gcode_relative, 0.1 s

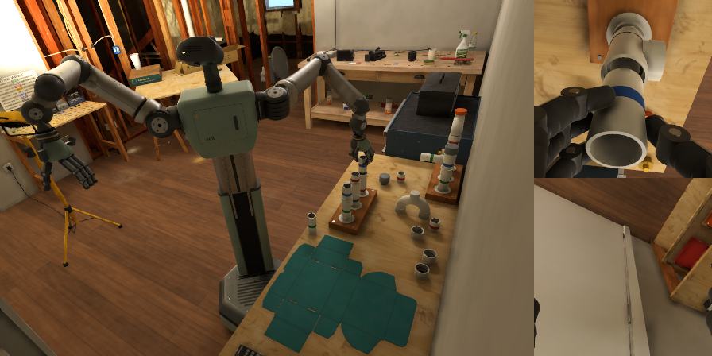R 404 -496 605, 16 -1 -99, 14 99 1, 126, tips 0 -75 145, 23 74 147, 0 74 147, -23 74 147. L 11 640 244, -16 18 -97, -62 -78 -4, 35, tips 0 24 144, 23 -15 144, 0 -29 147, -23 -20 146. Base. Camera 1319 109 1102, -83 3 -55, 12 99 -13

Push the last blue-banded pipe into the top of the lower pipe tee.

T1 G91 G1 X-0.3 Y-0.4 Z0.0
T2 G91 G1 X0.4 Y-0.8 Z-0.7 A0.0 B0.0 C0.0 S20.7
